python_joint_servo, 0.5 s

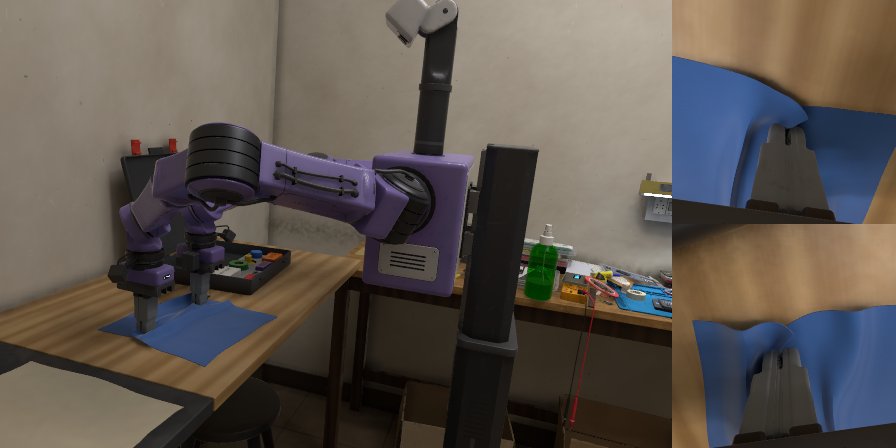R joints 91 -10 75 58 -53 -92 7, 507 122 816, 0 0 -100, -100 5 0, 2. L joints 115 51 46 99 -56 -76 -33, 514 291 815, 0 0 -100, 100 -5 0, 2. Torso joints 680. Base. Camera -70 1024 1226, 28 -94 -21, -95 -30 7
right.servo_j([1.590, -0.171, 1.301, 1.018, -0.932, -1.606, 0.125])
right.gripper.move(0.002)
left.servo_j([2.011, 0.897, 0.802, 1.727, -0.972, -1.330, -0.572])
left.gripper.move(0.002)
torso.move(0.680)
base.move(0.000, 0.000, 0.000)

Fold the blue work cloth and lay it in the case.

right.servo_j([1.750, -0.136, 1.394, 1.082, -0.781, -1.780, 0.224])
right.gripper.move(0.001)
left.servo_j([2.202, 0.944, 0.843, 1.774, -0.804, -1.566, -0.496])
left.gripper.move(0.000)
